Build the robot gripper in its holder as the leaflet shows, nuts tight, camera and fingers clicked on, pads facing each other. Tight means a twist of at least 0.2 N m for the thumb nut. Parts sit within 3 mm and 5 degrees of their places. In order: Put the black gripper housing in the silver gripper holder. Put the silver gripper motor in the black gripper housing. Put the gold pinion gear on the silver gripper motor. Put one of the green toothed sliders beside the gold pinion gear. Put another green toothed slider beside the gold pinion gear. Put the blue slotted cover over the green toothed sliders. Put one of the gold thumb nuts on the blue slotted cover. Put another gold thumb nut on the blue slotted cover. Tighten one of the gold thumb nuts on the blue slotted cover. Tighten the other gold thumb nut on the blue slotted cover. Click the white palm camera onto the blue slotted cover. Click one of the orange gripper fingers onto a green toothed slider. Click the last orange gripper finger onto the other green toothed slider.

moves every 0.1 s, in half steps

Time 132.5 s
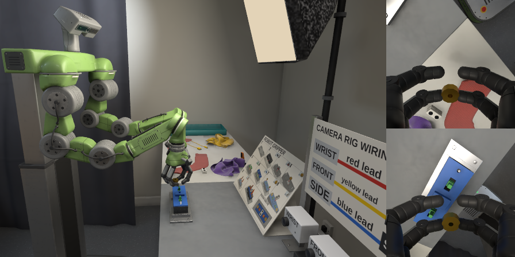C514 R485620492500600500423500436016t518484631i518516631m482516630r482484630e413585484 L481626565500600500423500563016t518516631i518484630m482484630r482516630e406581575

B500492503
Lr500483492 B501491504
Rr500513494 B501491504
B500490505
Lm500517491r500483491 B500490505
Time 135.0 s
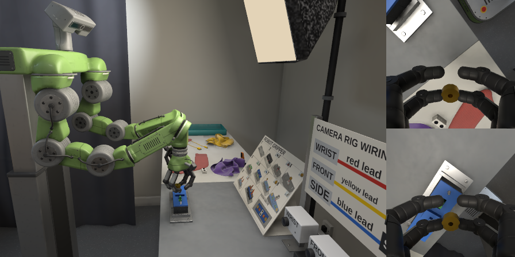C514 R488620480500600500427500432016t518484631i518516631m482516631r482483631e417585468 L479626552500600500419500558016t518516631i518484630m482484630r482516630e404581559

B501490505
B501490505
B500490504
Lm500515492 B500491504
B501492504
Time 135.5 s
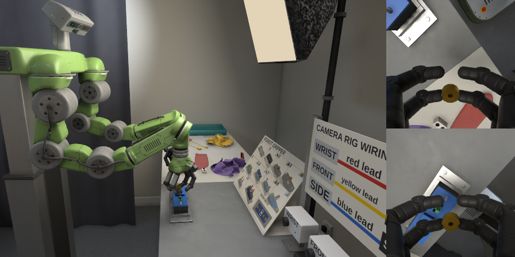C514 R489620476500600500428500430016t518484631i518516631m482516631r482483631e418585463 L479626549500600500418500557016t518516631i518484630m482484630r482516630e404581554

B501493503
B500494502
Rr500514492 B500496502
Rm500488493 B500497501
hold
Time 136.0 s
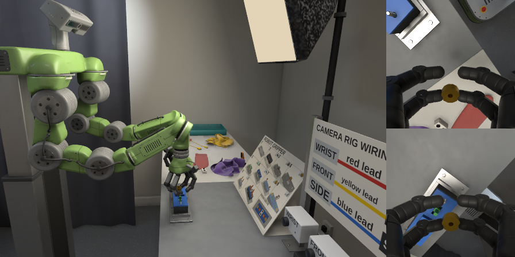C514 R489620475500600500429500430016t518484631i518516631m482516630r482484630e419585461 L479626547500600500417500556016t518516631i518484630m482484630r482516630e404581552

B500499501
Rr500514493 B500499501
Lm500514492 B500497502
Rm500487494 B500495502
B500493503
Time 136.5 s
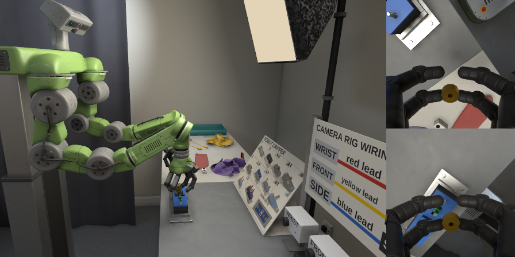C514 R490620475500600500429500429016t518484631i518516631m482517630r482484630e419585460 L479626547500600500417500556016t518516631i518484630m482484630r482516630e404581551

Lr500485491 B501492503
B501491504
Lr500485492 B500491504
B500491505
Rr500514494 B501490505
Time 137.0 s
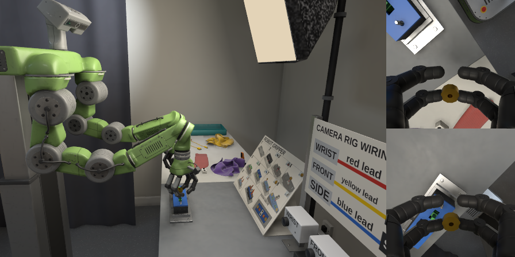C514 R491620471500600500430500428016t518484631i518516631m482517630r482484630e420585456 L479626543500600500416500555016t518516631i518484630m482483630r482516630e403581547

B501489505
B500490504
B500490504
Rm500486494 B501491504
Lr500486493 B501492504
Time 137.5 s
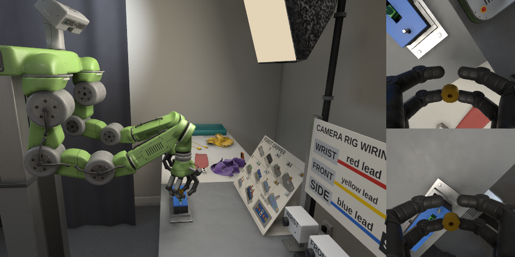C514 R492620468500600500431500427016t518484631i518516631m482517631r482484631e422585452 L479626540500600500415500553016t518516631i518484630m482483630r482516630e403581542

Rr500513493 B500493503
Rm500486493 B500494503
B500495502
B500497502
Lr500486493 B500498501
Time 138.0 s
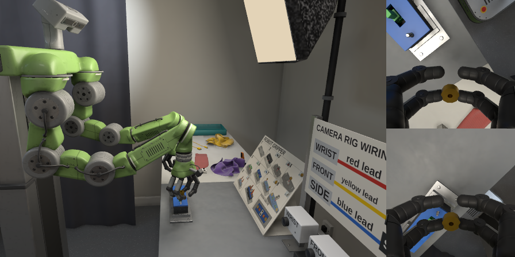C514 R493620466500600500432500427016t518484631i518516631m482517631r482484631e422585449 L479626538500600500415500552016t518516631i518484630m482484630r482516630e403581539

B500498501
B500496502
B501492504
B501488505
Lm500515493 B501486506
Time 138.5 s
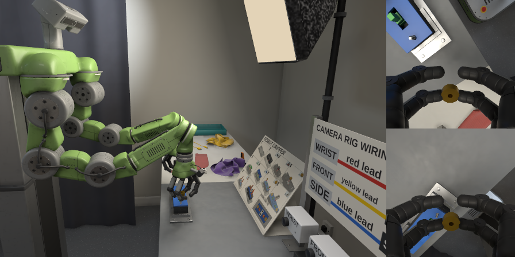C514 R494620465500600500433500426016t518484631i518516631m482517631r482484631e424585447 L479626536500600500414500551016t518516631i518484630m482484630r482516630e403581536

B501486506
Rm500486492 Lr500486494 B500489505
B500493503
hold
Lr500486493
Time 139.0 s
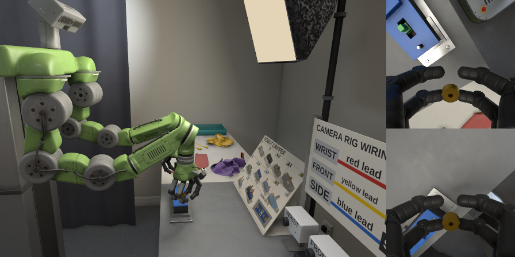C514 R494620461500600500434500425016t518484631i518516631m482516630r482484631e425585442 L479626532500600501414500550016t518516631i518484630m482484630r482517631e403581532

hold
Rm500486493 Lm500514493
hold
Rr500512493 Lr500486492
hold
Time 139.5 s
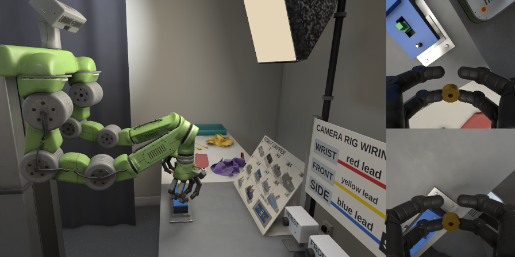C514 R495620462500600500434500425016t518484631i518516631m482516630r482484631e425585443 L479626533500600500414500550016t518516631i518484630m482484630r482517631e403581532

hold
Rr500513493
hold
hold
R494502525 L499498496500510500500r500486492
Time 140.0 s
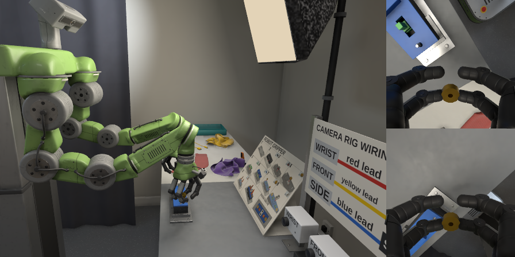C514 R494620462500600500434500425016t518484631i518516631m482516630r482484630e425585443 L479626533500600500414500551016t518516631i518484630m482484630r482516631e403581532

R490508554500502500500e501494518 L499496493500522500500
R487520570e497490523 L499496490500532500500e506512497
R487528570500502500500e498496521 L499496487500540500500
R491540545e497514514 L499496484500552500500e506506497
R497542517e498510504 L502492482500560500500e507504496
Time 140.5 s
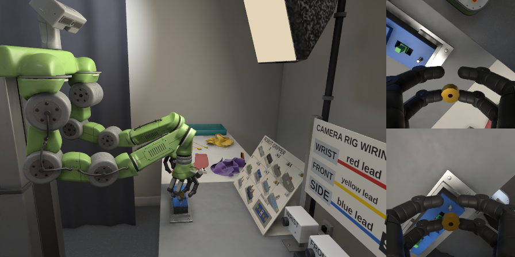C514 R492628477499600499433499426016t518484631i518516631m482516630r482484630e424585447 L479625530500600500440500580016t518516631i518484630m482484630r482516630e404583531

R497528503e496502498 L500492480500562500500e510508496
L499492479500562500500m500514493e509502495
L499494479500562500500
L500492480500564500500e509494495
R499500499 L500492480499564501500
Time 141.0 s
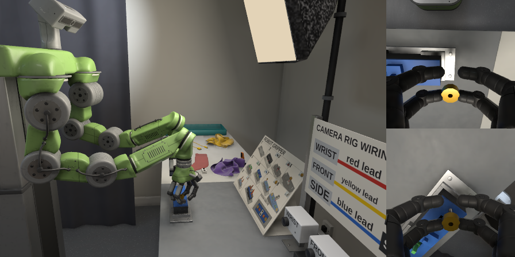C514 R492630477500600500433500426016t518484631i518516631m482516630r482484630e423585447 L480624525500600500489500599016t518516631i518484630m482484630r482516630e406583530

L500494480499562501500m500513493
L499494482500560500500e506496494
L500494483500558500500e504494496
L499500484500550500500e503498497
L499512487500538500500e500506497
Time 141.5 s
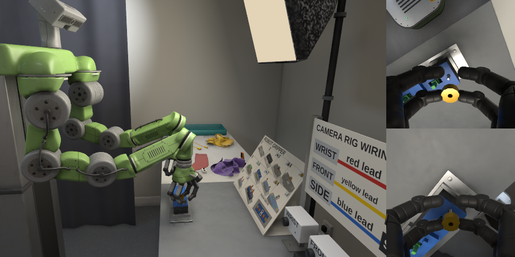C514 R492630477500600500433500426016t518484631i518516631m482516630r482484630e423585447 L480623520499600500546500589016t518516631i518484630m482484630r482516630e407582529

R497498500e506522503 L499530493499522499500e501502499
L499542499
L497530500
L499508501501500499500
L497500500
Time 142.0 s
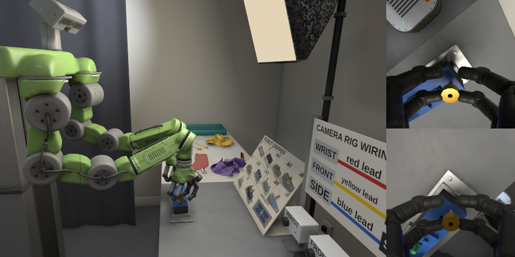C514 R492630477500600500433500426016t518484631i518516631m482516630r482484630e424588447 L481630519500600500552500586016t518516631i518484630m482484630r482516630e406585529

hold
Lr500487493
hold
R499504501 L499504499
R499512501 L499512499
R497514500 L499516501
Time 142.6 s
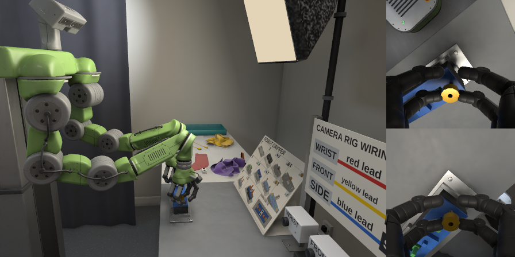C514 R492632477500600500433500426016t518484631i518516631m482516630r482484630e424588447 L481632519500600500551500586016t518516631i518484630m482484630r482516630e406585529

R497512500m500486494 L499512501
R497510500 L499508499
R497508500 L499508499
R497510500 L497510500
R497512500 L497512500
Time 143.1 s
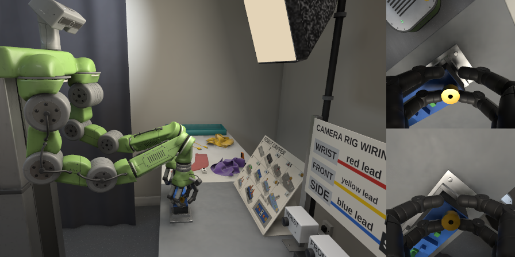C514 R492634478500600500433500426016t518484631i518516631m482513629r482487628e423590447 L481634519500600500551500586016t518516631i518484630m482484629r482516629e406587529

R499510499m500487494 L497512500r500487494
Rm500500501r500501501 Lr500487495
Rm500502501r500499502 Lm500512495
R500502500m500503502r500498503 Lm500512496r500488496
Rm500505502r500497503
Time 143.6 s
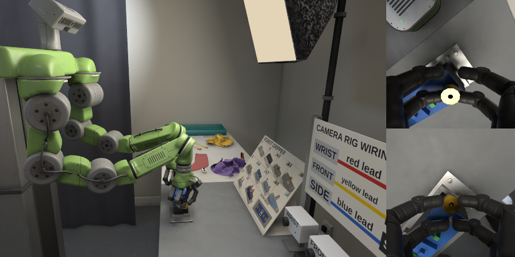C514 R492636477500600500433500426017t518484631i518517631m482510629r482490629e423590447 L481634519501600500551500586016t518516631i518484630m482485629r482516629e406587529

Ri500499499m500506502r500496502 Lr500488497
Rr500495501 Lm500512497
Ri500498499 L496506501r500488497
R497498503 L496502501m500511497r500488497
R496498504 L497500500m500511497
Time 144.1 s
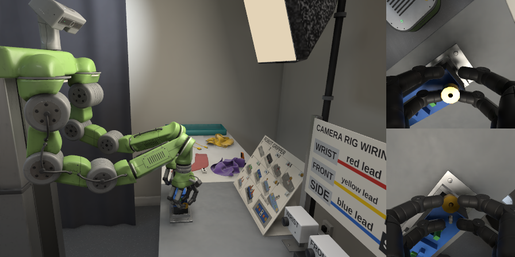C514 R492635478500600500433500426017t518484631i518517631m482515630r482485630e423590447 L481634519501600500551500586016t518516631i518484630m482485630r482516630e406587529

R493498504 L496498498
R493498504 L497496500
R491498505 L499498499
R491498505t500501499 L501500499m500511495r500489495
Ri500497500 L501500499
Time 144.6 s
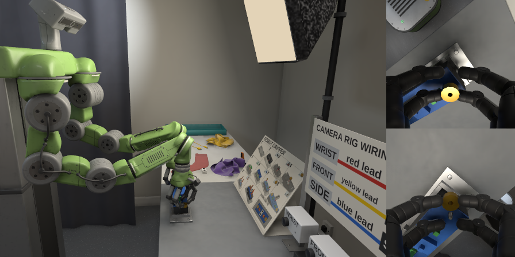C514 R491635478500600500433500426018t518483631i518517631m482515630r482484630e422590447 L481633518500600500551500586016t518516631i518484630m482484632r482516631e406586528

R497500503
Ri500496499 Lm500510494
hold
Lr500490494
Ri500495498
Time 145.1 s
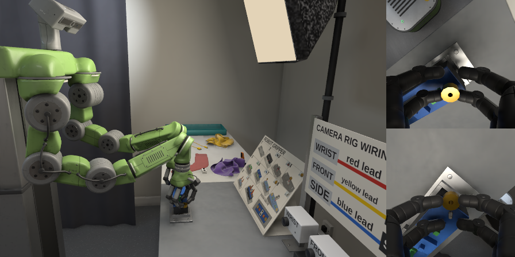C514 R490635479500600500433500426018t518483631i518518631m482515630r482484630e422590447 L481634518500600500551500586016t518516631i518484630m482484631r482516631e407586528

Rt500502499
hold
hold
R499498501i500496499m500499500r500501500
R499494501t500503498i500494497m500496498r500504498 L499498501r500491494
R499490501i500493497m500495498r500505498
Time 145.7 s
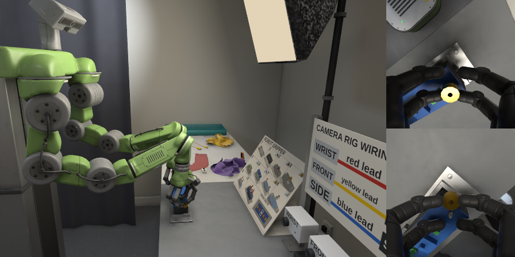C514 R490635479500600500433500426018t518484630i518518631m482515630r482485630e422590447 L481634518500600500551500586016t518516631i518484630m482484631r482516631e407586528

R499488501t500504498r500505498 Lm500509494r500491495
R498492504t500505498i500492496m500496499r500504499 L500500500
R500496508t500506498i500491496m500496499r500504499 L500502500
R503498511t500507497i500490496r500503499 L497504500
R503498511t500506497i500492496r500501499 L497504500m500509496
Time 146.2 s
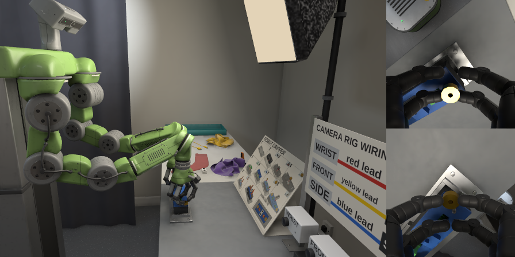C514 R491633481500600500433500426017t518484631i518517631m482508628r482492628e423589448 L482634519500600500551500586016t518516631i518484630m482484629r482516630e407587528

R500500508t500505498i500493497m500502501r500498501
R498498504501500499500t500504498i500495498m500503502r500497502 Lr500491496
Rt500503498m500504502r500496502
Ri500496498m500503501 Lm500509497
Ri500497498m500503501r500497501
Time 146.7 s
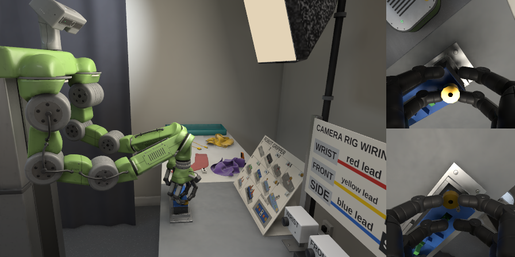C514 R491633482500600500433500426017t519484631i518517631m482511629r482488629e424589449 L482635519500600500551500586016t518516631i518484630m482484630r482516630e407587528

R499500499t500502499i500497499 Lr500491497
hold
hold
R497496500 L499500499
R497496503t500502498
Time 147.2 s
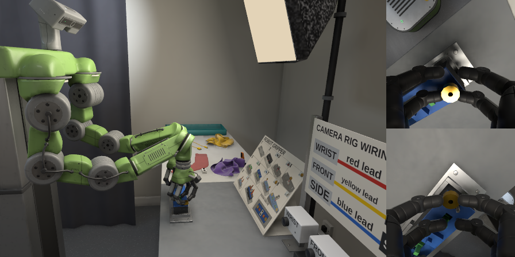C514 R491633482500600500433500426017t519484631i518517632m482513630r482487630e424589449 L482635518500600500551500586016t518516631i518484630m482484630r482516631e407587528

R494496506 L500502500m500508497r500491496
R494498506 L500504500
R496500504t500503499i500495498m500499500r500501500 L499504499
R497502503m500498499r500502499 L497502500r500492496
L497500500
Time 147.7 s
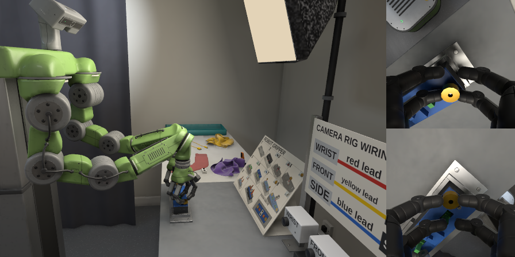C514 R491633483500600500433500426017t519484631i518517632m482513630r482487630e423589449 L482636518500600500551500586016t518516631i518484630m482484631r482516631e407587528

Rm500499500 Lt500501500i500498500m500507496r500493496
Rt500501499i500498499m500501500r500499500 Lt500507500i500493500m500500497r500500496
Rt500499500i500501500r500499501 Lt500509500i500491500m500497497r500503496
Rm500502501r500498501 Lt500507500m500495497r500504497
Rt500498500i500503500m500503501r500497501 Lm500495499r500505499
